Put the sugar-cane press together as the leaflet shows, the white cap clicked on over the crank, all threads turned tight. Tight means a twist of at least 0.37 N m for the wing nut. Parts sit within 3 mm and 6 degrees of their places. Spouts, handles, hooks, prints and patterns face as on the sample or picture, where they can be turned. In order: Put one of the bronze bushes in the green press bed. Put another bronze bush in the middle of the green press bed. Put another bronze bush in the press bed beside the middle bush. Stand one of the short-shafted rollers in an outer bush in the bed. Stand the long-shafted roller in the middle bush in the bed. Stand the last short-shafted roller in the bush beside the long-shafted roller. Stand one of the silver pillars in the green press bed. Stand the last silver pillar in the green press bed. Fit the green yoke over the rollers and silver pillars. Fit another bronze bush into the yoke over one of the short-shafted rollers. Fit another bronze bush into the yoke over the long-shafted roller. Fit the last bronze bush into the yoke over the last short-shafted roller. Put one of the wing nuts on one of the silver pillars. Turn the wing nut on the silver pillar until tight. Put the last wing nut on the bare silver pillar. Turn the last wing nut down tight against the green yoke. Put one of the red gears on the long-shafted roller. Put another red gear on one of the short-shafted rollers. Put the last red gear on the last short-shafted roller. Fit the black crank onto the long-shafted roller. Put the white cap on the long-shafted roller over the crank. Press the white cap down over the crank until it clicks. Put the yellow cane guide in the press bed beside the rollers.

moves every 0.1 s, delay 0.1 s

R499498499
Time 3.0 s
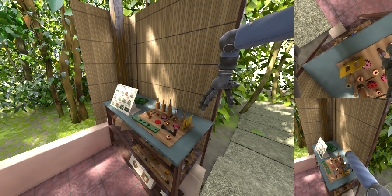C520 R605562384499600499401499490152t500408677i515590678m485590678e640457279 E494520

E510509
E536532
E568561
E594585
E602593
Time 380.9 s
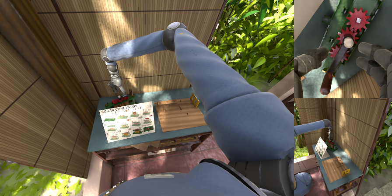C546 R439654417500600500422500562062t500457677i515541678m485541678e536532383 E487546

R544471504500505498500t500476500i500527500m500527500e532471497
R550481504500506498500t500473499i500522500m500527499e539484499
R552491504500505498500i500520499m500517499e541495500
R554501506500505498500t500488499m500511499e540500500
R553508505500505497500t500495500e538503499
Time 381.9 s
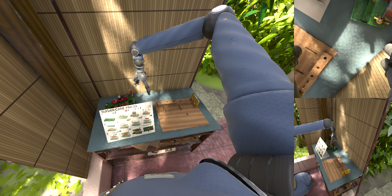C546 R495648423507600502435503576152t500411677i515587678m485587678e583521380 E487546

R553512504501504498500e536507493
R552512505501504498500e535507492
R552512504500505498500e533509492
R552512504500505498500e533510491
R553512505501504498500e532509490
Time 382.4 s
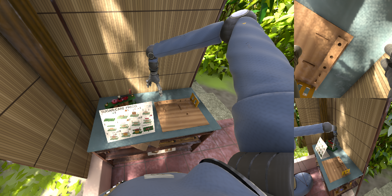C546 R521655426509600501441504580152t500411677i515587678m485587678e599523376 E487546

R552512505501504498500e530509490
R552511504501505498500e533515489
R553512504502506497500e533517488
R553512504502506497500
R552511504502505498500
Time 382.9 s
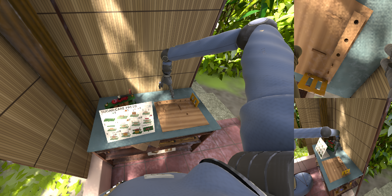C546 R550663429513599502448505586152t500411677i515587678m485587678e618529369 E487546

R552511504501505498500e526510487
R552511504501506497500e522508488
R552511505502506497500e521509488
R552512504502505498500e522510487
R552512504502505498500e522514487
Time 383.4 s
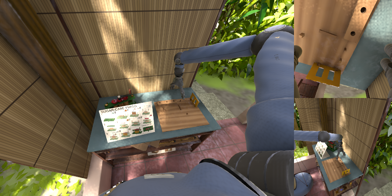C546 R579670433517599503458505591152t500411677i515587678m485587678e632533361 E487546

R553512504502505498500e522519487
R552512504502506498500e519517488
R551511504502505498500e518519488
R549511504501504498500e518521487
R544510503501503498500e514519490
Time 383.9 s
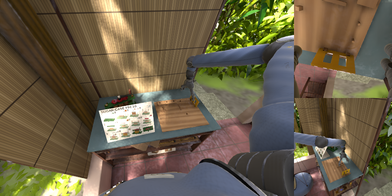C546 R611678436520598503468503595152t500411677i515587678m485587678e646543351 E487546

R537510502501503498500e508513494
R527508502502503498500e503509498
R518507501502503498500e500506500
R511504501501503499500e499506501
R507502499501502499500
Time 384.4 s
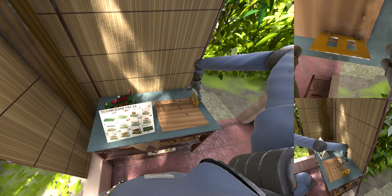C546 R626683438523597504473503596152t500411677i515587678m485587678e649546349 E487546

R504501498
R502500499
R501499499
R500499499500501500500
Re499507501
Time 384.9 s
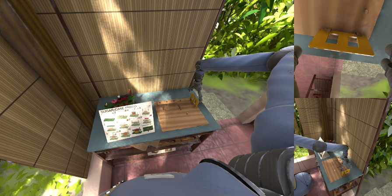C546 R629685438523597504475502597152t500411677i515587678m485587678e650547349 E487546

hold
R500498498
hold
hold
R500502498
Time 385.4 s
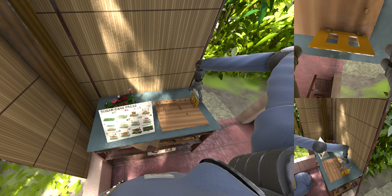C546 R629684438523597504476502597152t500411677i515587678m485587678e650547348 E487546

R501507498501499500500
R500514498
R500518498
R499518499
R500516499
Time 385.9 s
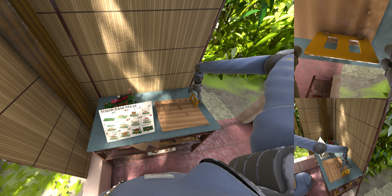C546 R630691438523597504475502597152t500411677i515587678m485587678e650550349 E487546

R499511498e499519500
R499506498e500518500
R500503498
hold
Rt500504500i500495500m500495500
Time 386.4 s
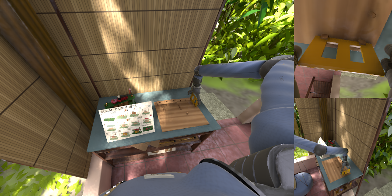C546 R630697438523597504475502597152t500411677i515587678m485587678e649557349 E487546

Rt500511500i500494500m500494500
Ri500495500m500495500
Rt500501500i500495500m500499500
Ri500498500m500496501
Rt500503502i500496501m500492502
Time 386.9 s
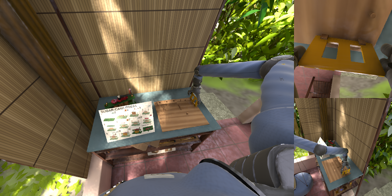C546 R630697438523597505475502597141t500417677i515579678m485582678e649557349 E487546

Rt500510503i500493502m500490503
Rt500512503i500492502m500490502
Rt500512502i500492501m500488502
Rm500486503
Ri500497500m500484503
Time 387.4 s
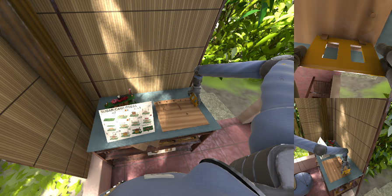C546 R630697438523597504475502597133t500421678i515570680m485583677e649557349 E487546

Rt500510501i500498500m500483503
hold
R500497498t500509502m500485503
R499493498t500507502i500501500m500487503
R499489499t500505502i500503500m500488503
R499484499t500504501i500504499m500489502
R498481499t500504501i500504499m500490502
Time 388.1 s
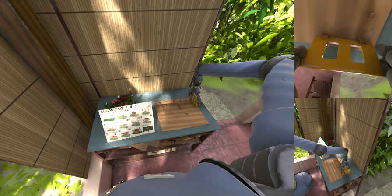C546 R630695438523597504475502597133t500420677i515569680m485582677e650556348 E487546

R495479499500497500500t500505501i500502500m500489502
R491480497499494501500
R482480496498489501500m500490502e499491501
R471481495498485501500t500507501i500499500e496491504
R459484493498484501500t500508502i500498500m500489503
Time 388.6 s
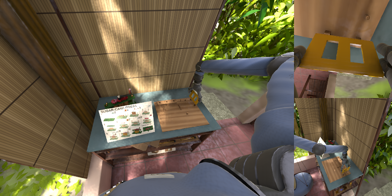C546 R626686437521598506466502594135t500419677i515572680m485581677e652551346 E487546

R450488492498484501500t500509502i500497500m500488503e489496510
R446492491498484501500i500498500e485497514
R445494491498485501500t500509501i500498500m500486502e484497514
R446496491498484502500e481498516
R445497491498483502500t500508501m500487502e482501515
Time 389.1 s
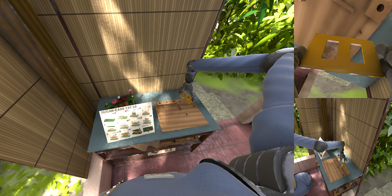C546 R600682433518598509439504579133t500420677i515570679m485582677e647549351 E487546

R446494492498483502500t500506502i500501500m500488503e480498516
R445495491498483502500t500505501i500503499m500490502e478497517
R445497490498482501500t500503501i500504499m500491502e477501517
R445495491499482502500m500492502e476501517
R445497491498483502500t500503501i500503500m500493502e476500516
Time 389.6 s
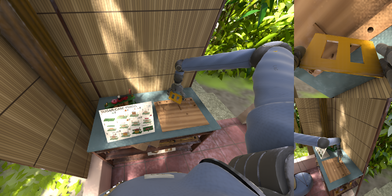C546 R571680429512599510417505555135t500419677i515571679m485581677e636546360 E487546

R446496491498483502500t500503501e473500517
R446496491499482501500e472501517
R446495492500482501500t500507501i500498500m500492501e472501516
R445497490500483501500t500511502i500495501m500489502e470501516
R445497490501483501500t500512502i500494501m500488502e469499515
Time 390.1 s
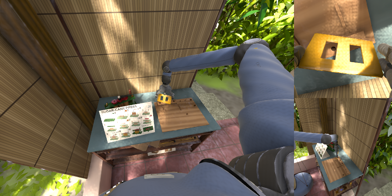C546 R541680425507599511403504524137t500418676i515574679m485580677e621546369 E487546

R445495491501482501500t500510502i500496501e467500515
R446496491501482501500t500508502i500499500e467502514
R445495491501482501500t500507502i500501500m500488503e467500513
R445498490501483501500t500506501i500502499m500489502e463502513
R445496491501483501500t500505501i500503499m500490502e465500511
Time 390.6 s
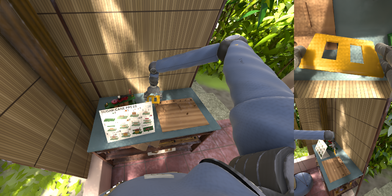C546 R512679420501599514400503491133t500420677i515569680m485581677e602544378 E487546

R446496491501482501500t500504501i500503499m500491502e465501510
R446496491501482501500t500503501i500503500m500492502e464500509
R446497490501483501500i500503500m500493502e460502509
R448500489501483501500t500503501e464504507
R452501489502485501500t500506501i500499500m500493502e464505506
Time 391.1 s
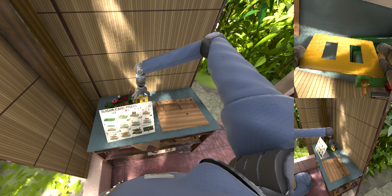C546 R483678416496599514409502459137t500418676i515574679m485581677e581543383 E487546

R457504488501491501500t500508502i500497500m500491502e466507504
R460504488500496501500t500510502i500496500m500489502
R463508487t500510502i500496501
R463507487t500509502i500498501
R464510485t500507501
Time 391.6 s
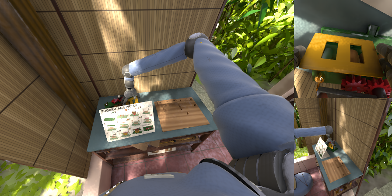C546 R458680409492599514416501445133t500420677i515570679m485581677e559546386 E487546

R467509486501500500500t500506501i500501499m500489502e469509500
R475507488t500505501i500502499m500490502
R482504492
R489503495t500504501i500503500m500492502
R492501496t500503501i500503500
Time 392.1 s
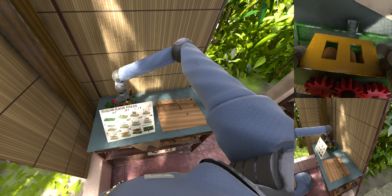C546 R445685404493599515416502445134t500419676i515571679m485581677e548550386 E487546

R494500496m500493502
R495500497
Rt500506502i500499500m500492502
R498499498t500508502i500497500m500491502
Rt500509502m500490502
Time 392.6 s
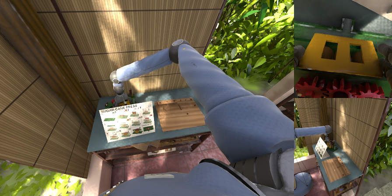C546 R442686403492599515416502445136t500418676i515574679m485581677e545551386 E487546

Rt500509502i500497501m500489502
hold
Rt500507501i500500501
Ri500501500m500489502
hold
R499499499
R498500500503500502500m500490502
R496502501507500504500t500506501
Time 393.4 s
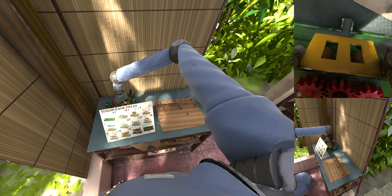C546 R441686403492598515416502445134t500419676i515571680m485581677e545552386 E487546

R496503502510500505500i500501499
R495504502511500506500t500505501m500491502
R496503501508500505500
R497503501505500503500t500504502i500502500m500492502
R498503500t500503501
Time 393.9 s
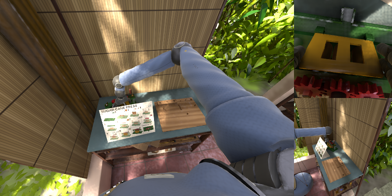C546 R439688405484594529416503446135t500419676i515572679m485581677e548554386 E487546

R499504499i500502500m500493502e498501500
R500504498501500500500t500506501i500499500m500492502e499503500
R500506497502500501500t500508502i500498500m500491502e502507500
R501508496502500501500t500509502i500497501m500490502
R501508497502500501500
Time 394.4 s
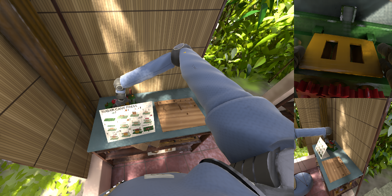C546 R439692405483593532416503446136t500419676i515573679m485581677e549556386 E487546

R500508498502500501500
R499508499i500499500
R499506499
R499504498m500489502
hold
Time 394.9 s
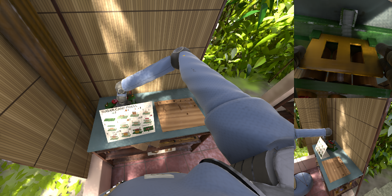C546 R439697405481592534416503446134t500419677i515570680m485581677e549560386 E487546

Rt500507501
Rt500506501i500501499m500490502
Rt500505501i500502499m500491502
R499500499500500499500t500504501i500502500m500493502
Rt500501501i500500501m500498501
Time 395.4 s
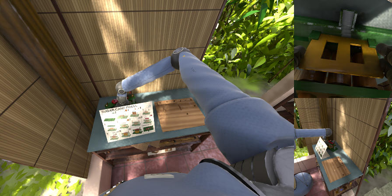C546 R439697405481592534416503446135t500419676i515572679m485581677e549561386 E487546

Rt500499500m500501500
Rt500498500i500501500m500502500
R500499499t500497500i500503500m500503500
Rt500496500i500505500m500504500
Rt500495500i500512499m500505500
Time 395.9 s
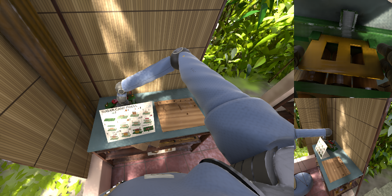C546 R440698405482592534416504446141t500416676i515573680m485584677e548561386 E487546

Ri500511499m500502501
Ri500508499
Ri500504499
Rm500499501
hold
Rt500501501
Rm500499500
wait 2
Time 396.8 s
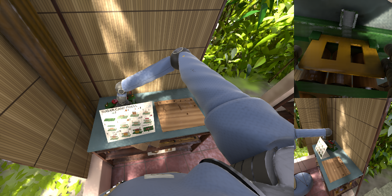C546 R440698405482592534416504446152t500412677i515586678m485586678e548561386 E487546

R499495498498500499500
R499491498495500498500
R499484498492500496500
R501480498489500494500
R501478497488500493500
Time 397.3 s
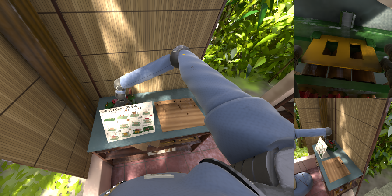C546 R440693404486596526416502445152t500412677i515586678m485586678e548559386 E487546

R500477496488500493500e485483500
R501474495491500494500
R503470494494500496500
R504464490495500497500
R504457490495500497500
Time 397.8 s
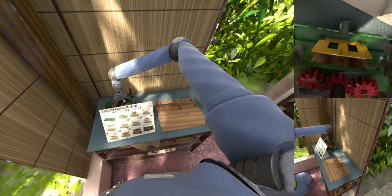C546 R442679401494599510417501445152t500412677i515586678m485586678e544548385 E487546

R503454492496500497500e500472498
R501453495496500498500e501472498
R500457497496500498500e500477498
R499464498496500498500e494472496
R499473499e490468494
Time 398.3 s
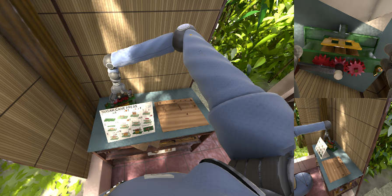C546 R443657399498600502417500445152t500412677i515586678m485586678e546535385 E487546

R499479500499500498500e492476495
R500486499e497491498
R499490498499500499500e498497499
R499493498e497498499
R499495499
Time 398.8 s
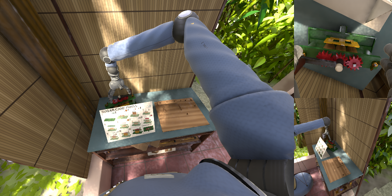C546 R443648399500600500417500445152t500412677i515586678m485586678e544524383 E487546

hold
hold
hold
hold
hold
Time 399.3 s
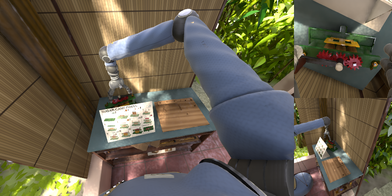C546 R443648399500600500417500445152t500412677i515586678m485586678e543523382 E487546

hold
hold
hold
hold
hold
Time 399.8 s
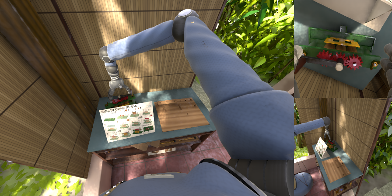C546 R443648399500600500417500445152t500412677i515586678m485586678e543523382 E487546

done
